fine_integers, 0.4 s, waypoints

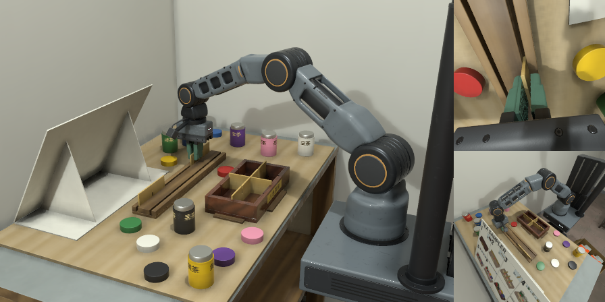R 617 -158 855, 0 2 -100, 100 0 0, 8. Base. Camera -63 1099 1444, 39 -84 -38, -91 -41 0
61682,-15826,85521,-22183,-22080,-155,842,0,0,0

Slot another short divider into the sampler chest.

61683,-15837,85504,-22183,-22084,-155,13,8,0,-3
